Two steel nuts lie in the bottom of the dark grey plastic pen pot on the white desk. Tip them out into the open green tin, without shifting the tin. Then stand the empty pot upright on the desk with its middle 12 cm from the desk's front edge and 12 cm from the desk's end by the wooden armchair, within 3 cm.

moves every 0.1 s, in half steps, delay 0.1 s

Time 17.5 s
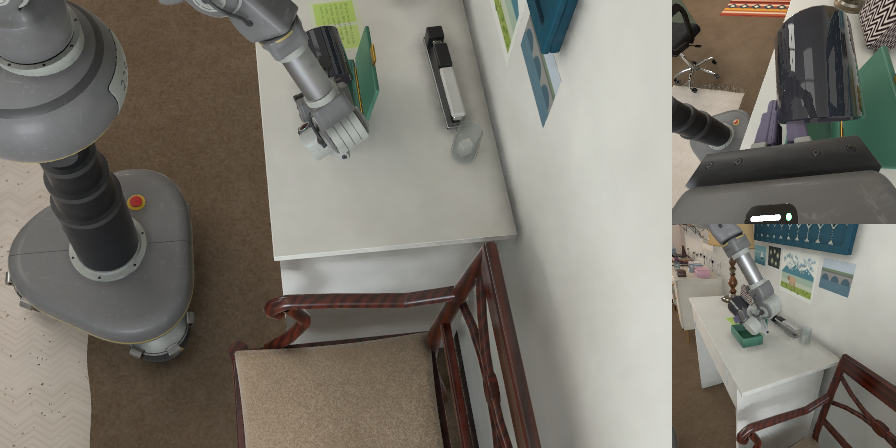C562 R488845511474557578591487540013e451744489

R504496455472482466500
R505494453472482466500
R507496454473484465500
R507496454471484464500
R507496454471484464500
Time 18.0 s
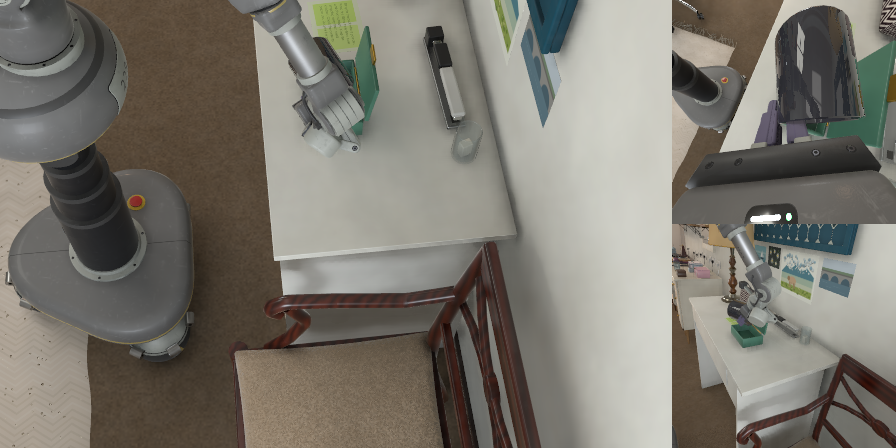C562 R490844501482578561579475555013e447732492

R507496454470484466500
R508496455472484466500
R508498455473484465500
R510498456473484465500
R510498456471484464500
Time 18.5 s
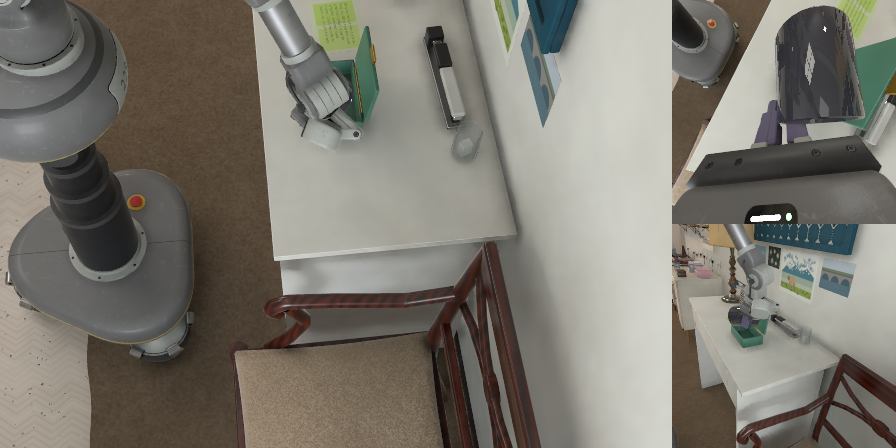C562 R492844492496590543566470569013e444723494

R508498455470484466500
R508500455470484466500
R508500455473484465500
R509502458473484465500
R508504460473484465500
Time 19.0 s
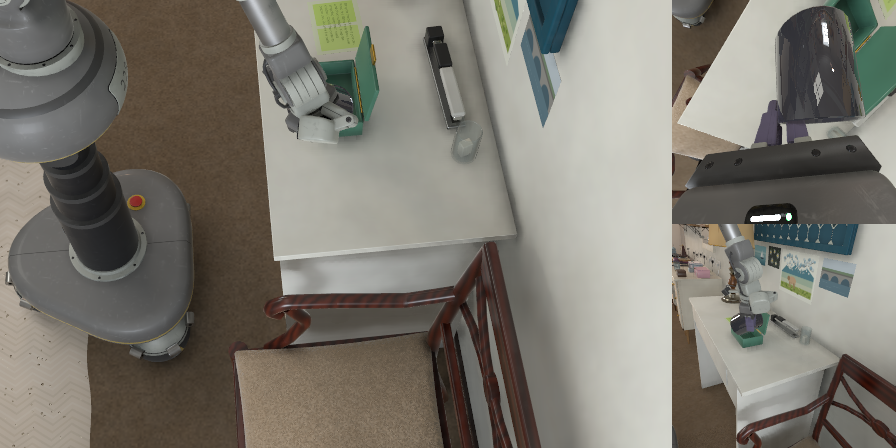C562 R495843482519596521547473584013e438714490

R506508461474484465500
R501512461474484465500
R501512461474484465500
R506508461474484465500
R509506462475482464500
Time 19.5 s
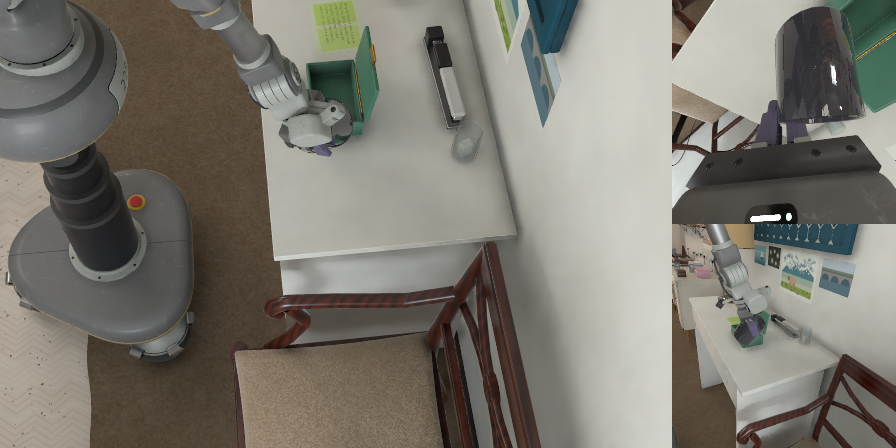C562 R497845473541591503530483594013e425718459

R512506466474482463500
R510510469474482461500
R510512469474484461500
R509518467474484463500
R508522464474484465500
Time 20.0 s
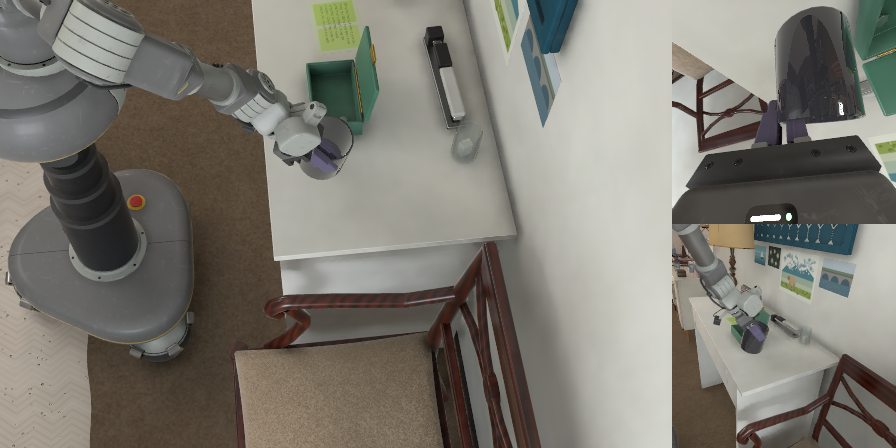C562 R500846466561579493516496599013e415733440

R508536461480488473500
R505546462489492481500e495594473
R502548472495496491500
R498540486
hold
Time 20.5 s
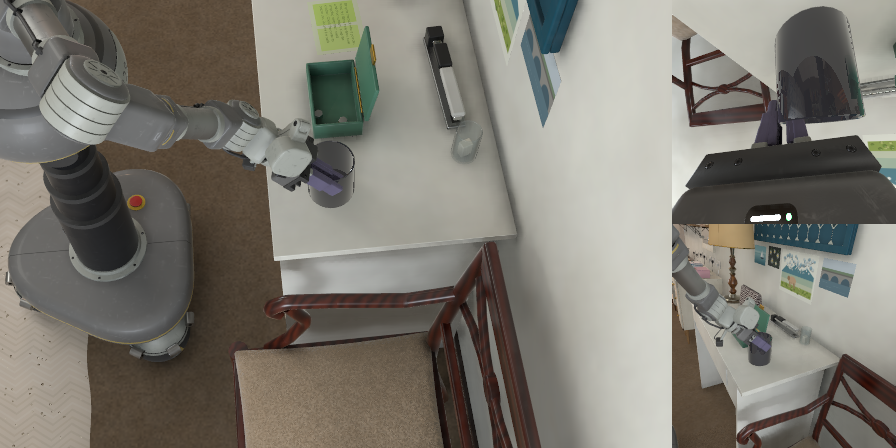C562 R502852458575565488509508599013e409750431

R496512500
hold
hold
R497500501
hold
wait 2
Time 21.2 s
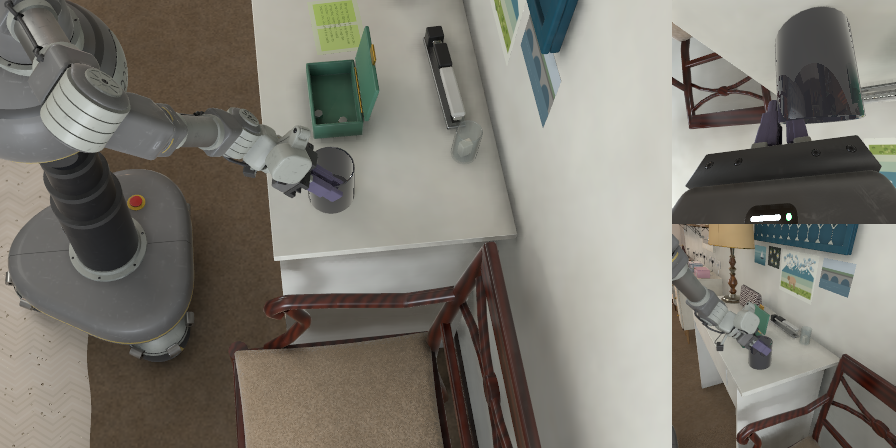C562 R502855457575565489508508599013e409752430

hold
R496502500500500500540
hold
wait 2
R498500499
hold
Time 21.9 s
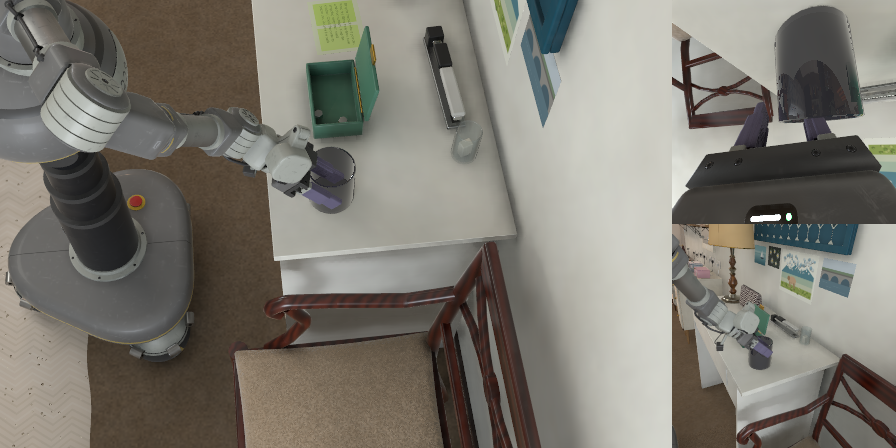C562 R502855458575565489508508599053e409752430

R496498500
R488486501
R479470501
R471442500
R461424499e489434510
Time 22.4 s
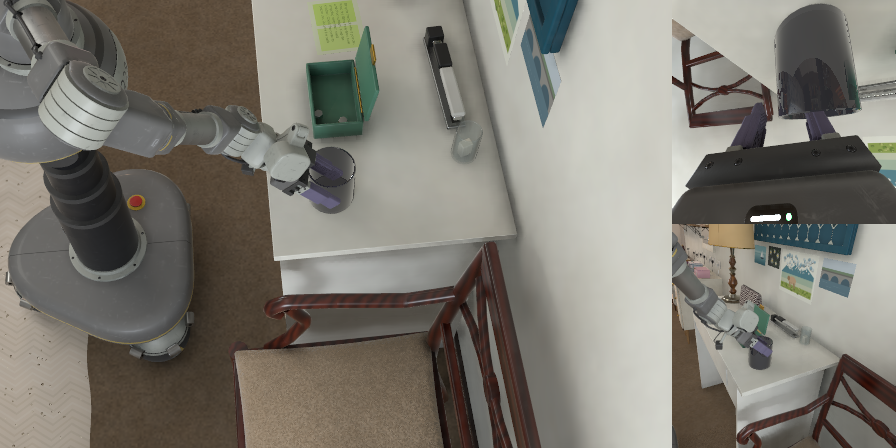C562 R501851458575565489508508599053e407748430

R454414493
R452418490500500500540
R458436486500500500540
R469454487500500500540
R480478490500500500533
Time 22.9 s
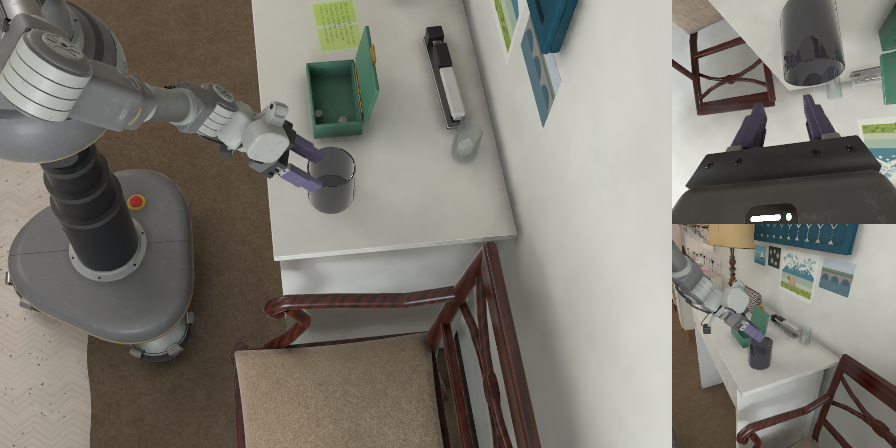C562 R493836457575565488508508599061e399733431

hold
hold
hold
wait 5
R495500497
hold
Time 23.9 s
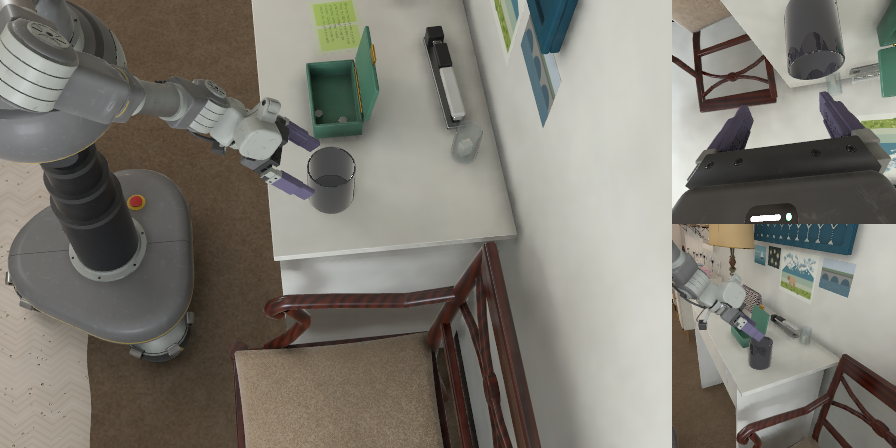C562 R491833456575565488508508599094e396730431

hold
hold
hold
hold
hold
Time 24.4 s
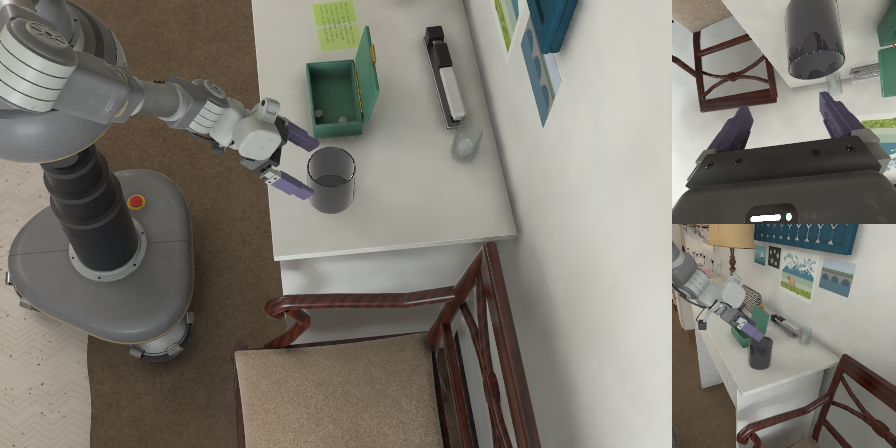C562 R490833455575565489508508599094e396730431

hold
hold
hold
hold
hold
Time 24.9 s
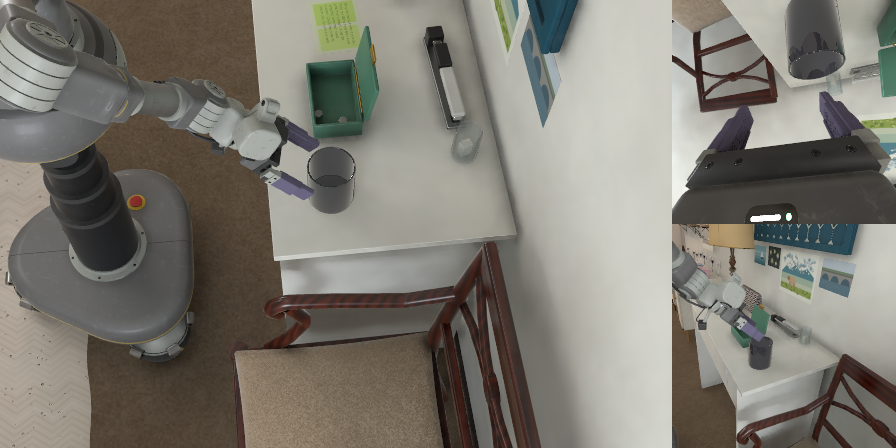C562 R490833455575565488508508599094e396730431

done
